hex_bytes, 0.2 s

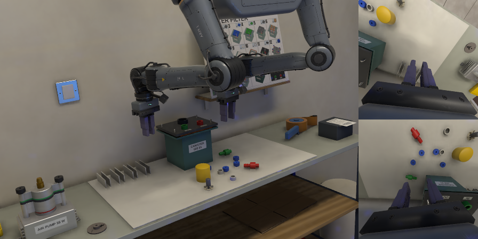R 167 443 1543, -6 100 2, -67 -3 -74, 44. L -153 413 1335, 0 100 1, -69 0 -72, 16. Base. Camera 651, -3 27 96, 100 9 0

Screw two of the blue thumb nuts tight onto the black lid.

8BA77582683786F817880800800800800800800D33800800800
